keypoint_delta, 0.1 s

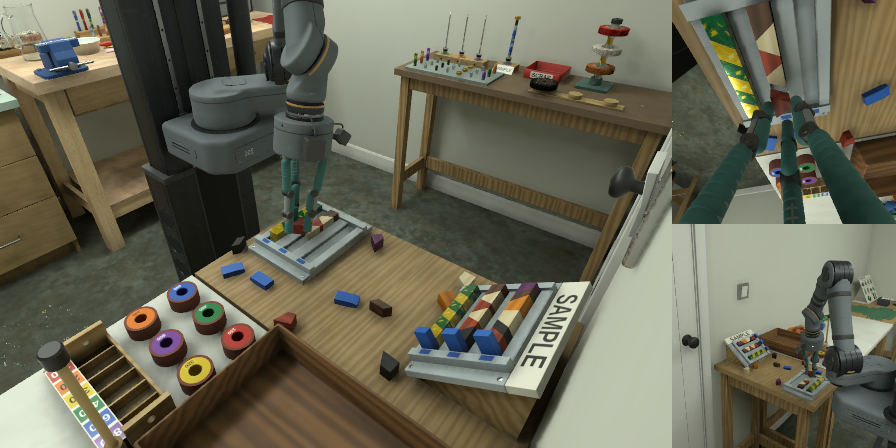R -79 464 632, -12 98 -18, 98 9 -17, 26. Base. Camera 531, -1 59 80, 100 1 0

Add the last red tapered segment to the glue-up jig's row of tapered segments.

R501500501502501501493501502 B500500500
